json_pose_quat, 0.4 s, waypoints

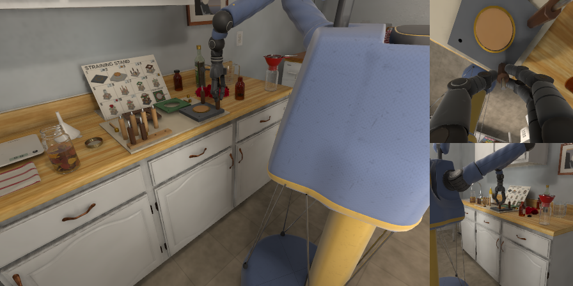R 587 -190 1015, 1 0 -100, 23 -97 0, 11, tips 0 -18 176, 15 16 178, -15 16 177. Base. Camera -36 776 1426, 48 -71 -52, -84 -54 -2
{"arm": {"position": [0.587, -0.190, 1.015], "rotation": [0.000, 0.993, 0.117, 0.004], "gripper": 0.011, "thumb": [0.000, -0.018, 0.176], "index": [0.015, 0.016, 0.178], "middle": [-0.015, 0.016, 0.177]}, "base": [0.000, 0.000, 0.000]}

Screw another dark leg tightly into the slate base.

{"arm": {"position": [0.589, -0.191, 1.015], "rotation": [0.000, 0.960, -0.280, 0.003], "gripper": 0.000, "thumb": [0.000, 0.012, 0.161], "index": [0.015, -0.005, 0.168], "middle": [-0.015, -0.004, 0.168]}}
